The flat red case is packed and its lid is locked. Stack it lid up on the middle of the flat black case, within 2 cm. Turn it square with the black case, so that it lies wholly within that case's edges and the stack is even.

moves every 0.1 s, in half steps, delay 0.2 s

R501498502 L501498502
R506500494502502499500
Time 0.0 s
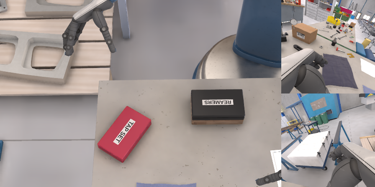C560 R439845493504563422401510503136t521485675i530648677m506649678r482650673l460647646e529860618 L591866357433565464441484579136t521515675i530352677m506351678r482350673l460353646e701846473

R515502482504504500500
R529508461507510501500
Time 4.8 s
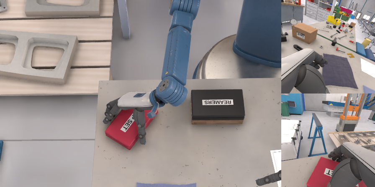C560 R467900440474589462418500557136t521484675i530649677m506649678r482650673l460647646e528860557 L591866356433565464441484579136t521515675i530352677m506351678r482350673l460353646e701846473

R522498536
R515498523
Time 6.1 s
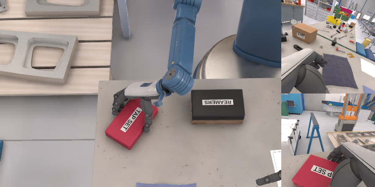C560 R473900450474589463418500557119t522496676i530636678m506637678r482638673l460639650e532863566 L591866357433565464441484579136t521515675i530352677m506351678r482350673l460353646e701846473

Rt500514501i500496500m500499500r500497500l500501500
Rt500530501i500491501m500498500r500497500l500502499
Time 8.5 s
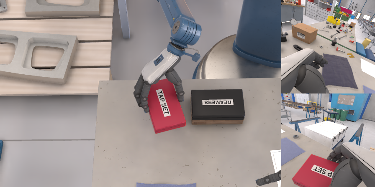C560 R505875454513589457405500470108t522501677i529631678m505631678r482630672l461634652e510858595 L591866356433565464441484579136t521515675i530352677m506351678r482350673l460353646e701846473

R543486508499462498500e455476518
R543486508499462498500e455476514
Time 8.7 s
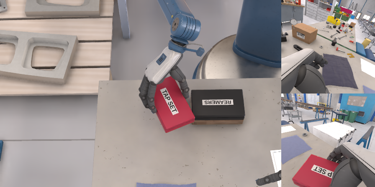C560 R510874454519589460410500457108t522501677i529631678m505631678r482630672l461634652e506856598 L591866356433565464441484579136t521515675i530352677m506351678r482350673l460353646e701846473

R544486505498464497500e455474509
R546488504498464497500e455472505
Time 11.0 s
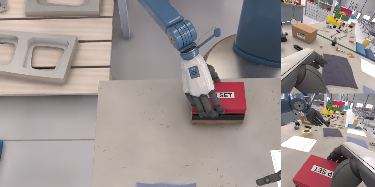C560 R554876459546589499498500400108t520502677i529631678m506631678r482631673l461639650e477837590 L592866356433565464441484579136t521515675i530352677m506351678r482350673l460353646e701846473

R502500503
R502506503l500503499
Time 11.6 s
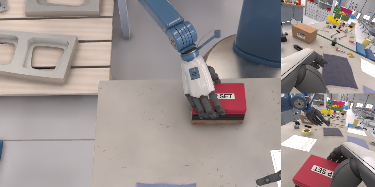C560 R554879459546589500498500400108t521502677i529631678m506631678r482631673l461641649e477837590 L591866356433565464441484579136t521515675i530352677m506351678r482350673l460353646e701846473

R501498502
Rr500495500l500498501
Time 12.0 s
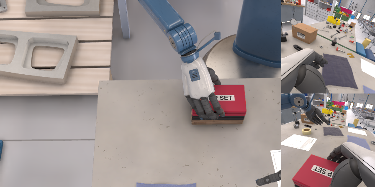C560 R554881459546589499498500400108t522501677i529631678m506631678r482631673l461638650e478838591 L591866356433565464441484579136t521515675i530352677m506351678r482350673l460353646e701846473

R501500502t501520501i500490501m500495500r500497500
Rt500499500i500499500m500499500r500500501l500501500
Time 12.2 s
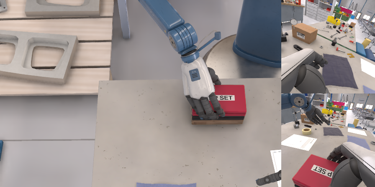C560 R554881459546589499498500400109t522501677i529631678m506631678r482631673l461638651e478838591 L592866357433565464441484579136t521515675i530352677m506351678r482350673l460353646e701846473

R500500504i500501500m500501500r500501500
Rm500501500r500501500
Rt500501500i500501500m500501500r500501500l499502499
Rt499500500i500501500m500502500r500502500
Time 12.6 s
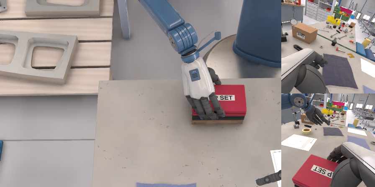C560 R554881459546589499498500400112t523499677i530632678m506632678r482631673l461638651e478838591 L592866357433565464441484579136t521515675i530352677m506351678r482350673l460353646e701846473

Rt499496500i500505500m500505500r500506500l499505498
Rt499492500i500509500m500508500r500509500
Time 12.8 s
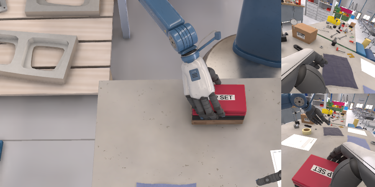C560 R554881460546589499498500400114t523498676i530633678m506633678r482632673l462638651e478838591 L592866357433565464441484579136t521515675i530352677m506351678r482350673l460353646e701846473

Rt499490500i500507501m500510500r500511500l499511494
R500498500500498500500t500491499i500509499m500511500r500510500l499507496
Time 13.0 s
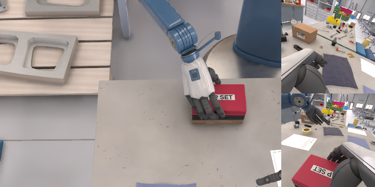C560 R554881460546589499498500400119t522496676i530636678m506636678r482636673l461640650e478838591 L592866357433565464441484579136t521515675i530352677m506351678r482350673l460353646e701846473

Ri500507499m500508500r500508499l500504498
hold
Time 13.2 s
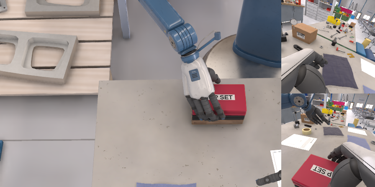C560 R554881459546589500499500400136t521487676i530644678m505644678r482645673l460648646e478838591 L591866356433565464441484579136t521515675i530352677m506351678r482350673l460353646e701846473

Rt500499500
Ri500501500
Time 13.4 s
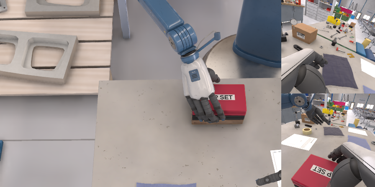C560 R554881459546589500499500400136t522485675i530647678m505648678r482648673l460648645e478838590 L591866356433565464441484579136t521515675i530352677m506351678r482350673l460353646e701846473

R502492503
R502480503l500499500
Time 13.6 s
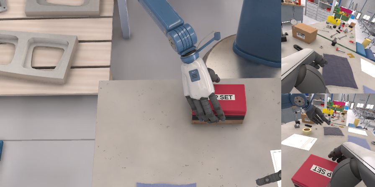C560 R554881459546589500499500400136t522484675i530648677m505648678r482649672l460648645e478838591 L591866357433565464441484579136t521515675i530352677m506351678r482350673l460353646e701846473

R499462503
R498440505
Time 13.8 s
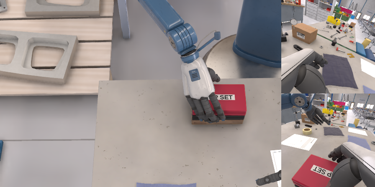C560 R554880460546589500499500400136t522484675i530649677m505648678r482649672l461647646e477837590 L591866357433565464441484579136t521515675i530352677m506351678r482350673l460353646e701846473

R496422514l500498501
R490408524l500498502
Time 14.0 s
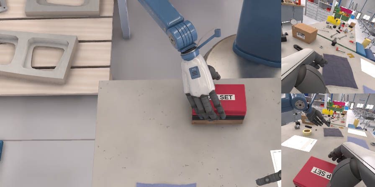C560 R554876460546589499499500400136t522484675i530648677m505648678r482649672l461646646e477837590 L592866356433565464441484579136t521515675i530352677m506351678r482350673l460353646e701846473

R486410533
R486422540l500500501
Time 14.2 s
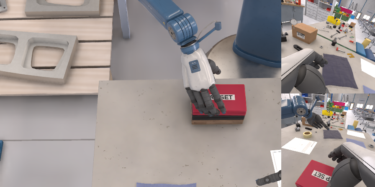C560 R553867461546589499498500400136t522484675i530648677m505648678r482649672l461646646e475835590 L592866356433565464441484579136t521515675i530352677m506351678r482350673l460353646e701846473

R487444537l500502499
R491464528
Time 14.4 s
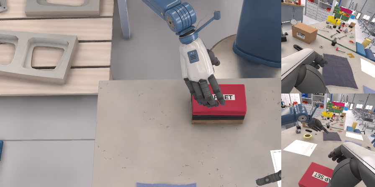C560 R551856466546589499498500400136t522484675i530648677m505648678r482649672l461645647e469829592 L592866357433565464441484579136t521515675i530352677m506351678r482350673l460353646e701846473

R494482517
R498492508
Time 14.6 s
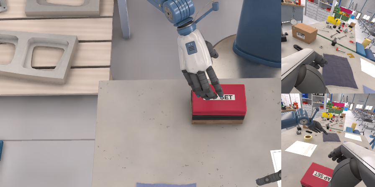C560 R550852469546589499498499400136t522484675i530648677m505648678r482649672l461646647e468828593 L592866357433565464441484579136t521515675i530352677m506351678r482350673l460353646e701846473

hold
hold
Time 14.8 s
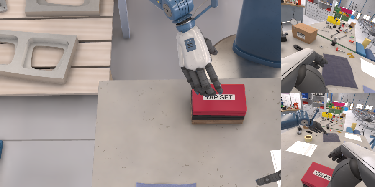C560 R550851470546589499499500400136t522484675i530648677m505648678r482649672l461647646e466826594 L592866357433565464441484579136t521515675i530352677m506351678r482350673l460353646e701846473

hold
hold
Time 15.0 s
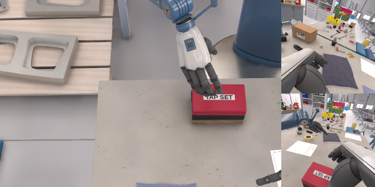C560 R550851470546589500499500400136t522484675i530648677m505648678r482649672l461647646e466826594 L591866356433565464441484579136t521515675i530352677m506351678r482350673l460353646e701846473

hold
hold
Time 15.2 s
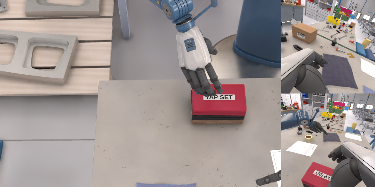C560 R550851470546589500499500400136t522484675i530648677m505648678r482649672l461647646e466826594 L591866357433565464441484579136t521515675i530352677m506351678r482350673l460353646e701846473

hold
hold
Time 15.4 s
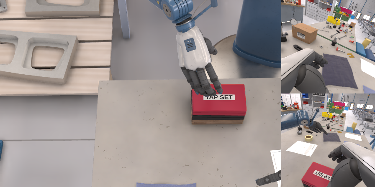C560 R550851470546589500499500400136t522484675i530648677m505648678r482649672l461647646e466826594 L591866357433565464441484579136t521515675i530352677m506351678r482350673l460353646e701846473

hold
hold
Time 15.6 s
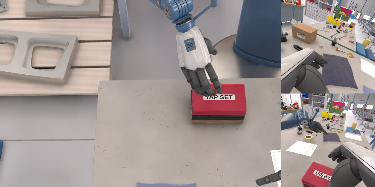C560 R550851470546589500499500400136t522484675i530648677m505648678r482649672l461647646e466826594 L591866357433565464441484579136t521515675i530352677m506351678r482350673l460353646e701846473

hold
hold
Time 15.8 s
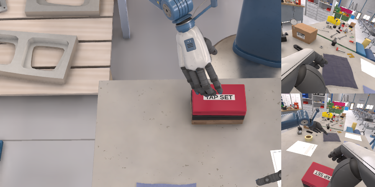C560 R550851470546589500499500400136t522484675i530648677m505648678r482649672l461647646e466826594 L591866357433565464441484579136t521515675i530352677m506351678r482350673l460353646e701846473

done
